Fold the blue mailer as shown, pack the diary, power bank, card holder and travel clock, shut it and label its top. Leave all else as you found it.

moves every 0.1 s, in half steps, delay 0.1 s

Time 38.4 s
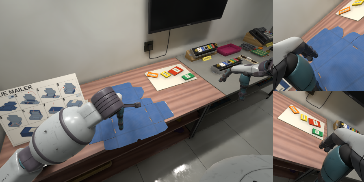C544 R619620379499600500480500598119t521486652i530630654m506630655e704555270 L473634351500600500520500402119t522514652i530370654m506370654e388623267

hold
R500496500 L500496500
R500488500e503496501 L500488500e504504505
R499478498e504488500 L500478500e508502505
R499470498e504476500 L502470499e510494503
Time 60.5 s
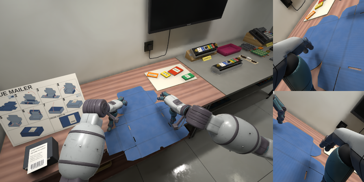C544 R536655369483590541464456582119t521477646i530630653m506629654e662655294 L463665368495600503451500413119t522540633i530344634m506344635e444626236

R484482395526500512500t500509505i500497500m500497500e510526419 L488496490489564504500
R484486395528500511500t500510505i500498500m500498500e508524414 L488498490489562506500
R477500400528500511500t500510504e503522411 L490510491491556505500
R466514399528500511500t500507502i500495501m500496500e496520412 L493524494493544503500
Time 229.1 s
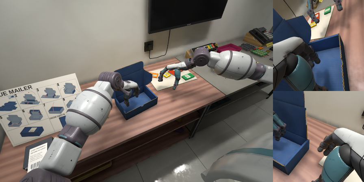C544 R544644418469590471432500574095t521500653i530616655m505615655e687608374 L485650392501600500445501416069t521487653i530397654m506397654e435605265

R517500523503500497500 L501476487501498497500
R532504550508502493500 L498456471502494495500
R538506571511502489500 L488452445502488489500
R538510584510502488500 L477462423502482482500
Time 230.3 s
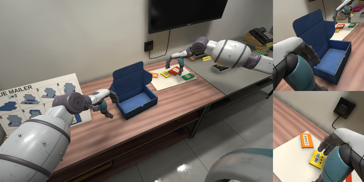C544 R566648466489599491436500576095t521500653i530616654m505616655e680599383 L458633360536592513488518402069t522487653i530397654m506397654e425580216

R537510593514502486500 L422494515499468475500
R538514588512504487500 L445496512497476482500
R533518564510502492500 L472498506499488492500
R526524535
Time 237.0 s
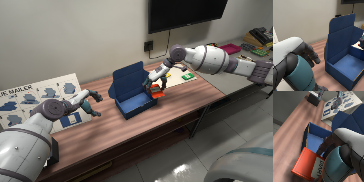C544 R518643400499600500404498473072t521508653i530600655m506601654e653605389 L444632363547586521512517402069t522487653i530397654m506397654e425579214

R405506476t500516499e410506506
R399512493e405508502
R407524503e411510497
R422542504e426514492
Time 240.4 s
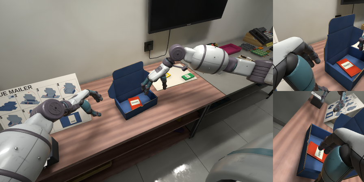C544 R528643405498600500405498469109t521493653i530623655m505622655e663602388 L444632363547585521512517402069t522487653i530397654m506397654e425579214

R596500560499496498500
R591504564499494498500
R584508569499494498500
R580510575499494498500e533482496
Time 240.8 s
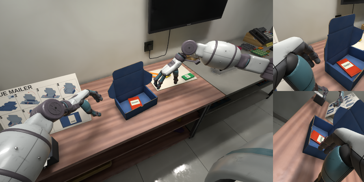C544 R548643419498600500406498465109t521493653i530623655m505622655e674599385 L444631363547585521512518402069t522487653i530397654m506397654e425579214

R578512577499492498500e525480499
R578512577499492498500
R580512576499492498500
R580510576502494499500
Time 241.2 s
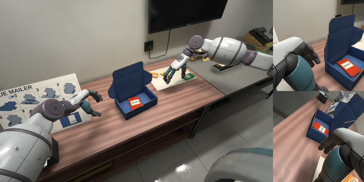C544 R565646435498600499408498460109t521493653i530623655m505622655e679596385 L444632363547586521512517402069t522487653i530397654m506397654e425579214

R578510577502494499500
R577512578499492498500e495484508
R577512578501492497500e489480515
R577510578501494497500e484482515
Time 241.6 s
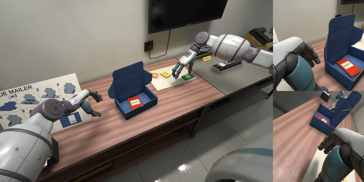C544 R580648450497600499410497456109t521493653i530623655m505622655e679595386 L444632363547586521512517402069t522487653i530397654m506397654e425579214

R574512572501494497500e478486515
R557518555e479490512
R539526534501498497500e486498508
R519518516
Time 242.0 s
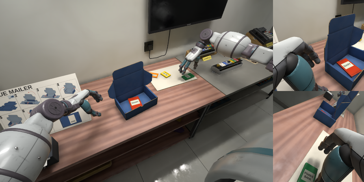C544 R596652466498600499412497452109t521493653i530623655m505622655e674592389 L444632363547586521512517402069t522487653i530397654m506397654e425579214

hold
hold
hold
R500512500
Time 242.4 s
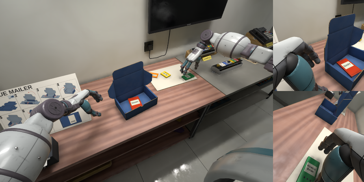C544 R598653467498600499413498452109t521493653i530623655m505622655e674592389 L444632363547586521512517402069t522487653i530397654m506397654e425579214

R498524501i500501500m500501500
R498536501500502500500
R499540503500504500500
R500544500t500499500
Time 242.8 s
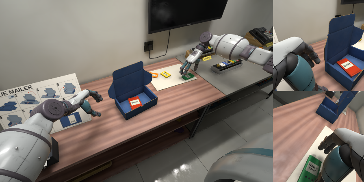C544 R597658467499600499412498452110t521493653i530623655m505623655e673594388 L444632363547586521512517402069t522487653i530397654m506397654e425579214

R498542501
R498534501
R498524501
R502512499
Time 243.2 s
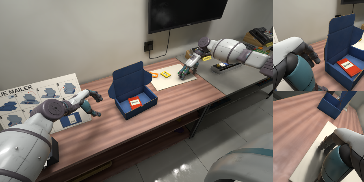C544 R597666467499600499412498453111t521492653i530624655m505623655e670597388 L444632363547586521512517402069t522487653i530397654m506397654e425579214

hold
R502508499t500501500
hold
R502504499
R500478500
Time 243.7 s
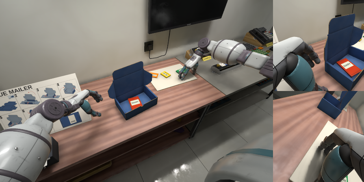C544 R597667467497600499412497453111t521492653i530624655m506623654e670598388 L444632363547586521512517402069t522487653i530397654m506397654e425579214

R500454500501502497500t500502500i500499500e519478504
R498458507502512499500t500503501m500498500e522480500
R497482510500526500500t500508502i500496501m500497500e521494494
R495496515498538501500t500502500i500498500e525502488
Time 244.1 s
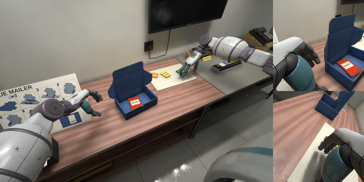C544 R597660468498600500410498456108t521494653i530623655m505623655e673595388 L444632363547585521512517402069t522487653i530397654m506397654e425579214

R493494522500544500500t500499500i500501500m501500500
R492494524501548502500t500501500i500499500m500499500
R491494523501550502500t500498499i500500499m500497500
R493494522503550501500t500501499i500497499m500495500
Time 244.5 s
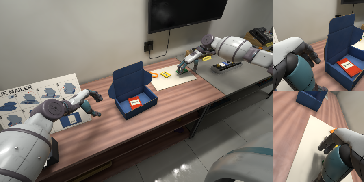C544 R595659473499600499400498491104t521497654i530621655m506621655e680595385 L444632363547585521512517402069t522487653i530397654m506397654e425579214

R491492521503548501500t500501499i500496499m500495500
R493494522503548501500t500503499i500495500m500495500
R491494523503550501500t500504500i500494500m500495500e525490493
R491494523503550501500t500504500i500494500m500495500e522488496
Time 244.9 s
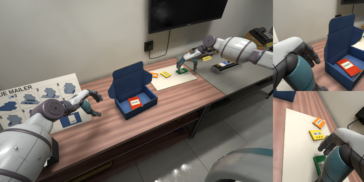C544 R594658477499600500403499523097t521498653i530617654m506615655e684595383 L444632363547585521512517402069t522487653i530397654m506397654e425579214

R491494523501550502500t500505500i500494500m500495500
R491496521501548502500t500505500i500495500m500496500
R491494523502548499500t500505500i500495500m500495500
R491492523502550499500t500505500i500496500m500496500
